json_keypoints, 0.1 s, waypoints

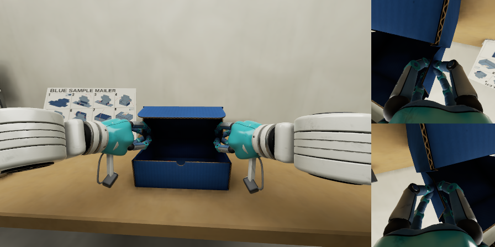R 495 -99 120, 89 34 -29, 5 57 82, 6, tips 0 -7 121, 11 0 123, 0 12 123, -8 0 122. L 505 117 123, 87 -41 -29, 0 58 -82, 5, tips 0 8 122, 10 0 123, 0 -10 124, -9 0 122. Base. Head 0 14. Camera 169 0 244, 97 0 -25, 0 -100 0
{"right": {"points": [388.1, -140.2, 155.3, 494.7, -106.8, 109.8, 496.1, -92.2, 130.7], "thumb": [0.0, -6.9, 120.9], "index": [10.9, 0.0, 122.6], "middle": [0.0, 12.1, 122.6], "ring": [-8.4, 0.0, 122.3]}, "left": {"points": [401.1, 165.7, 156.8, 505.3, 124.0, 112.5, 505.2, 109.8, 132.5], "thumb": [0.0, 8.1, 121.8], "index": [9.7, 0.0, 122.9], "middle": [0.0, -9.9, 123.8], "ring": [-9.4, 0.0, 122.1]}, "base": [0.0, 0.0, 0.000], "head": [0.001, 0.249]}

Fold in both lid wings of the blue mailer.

{"right": {"points": [386.3, -139.3, 156.9, 492.1, -107.7, 108.9, 493.2, -94.7, 124.0], "thumb": [0.0, 0.2, 116.8], "index": [-3.4, 0.0, 113.3], "middle": [-4.0, -3.4, 113.1], "ring": [8.9, 0.0, 112.8]}, "left": {"points": [399.0, 165.1, 157.3, 502.7, 124.7, 111.1, 502.5, 111.8, 126.4], "thumb": [-1.0, -0.1, 117.5], "index": [-4.4, 0.5, 114.3], "middle": [0.0, 8.3, 112.8], "ring": [6.5, 1.0, 113.5]}, "base": [-0.1, 0.0, 0.000]}
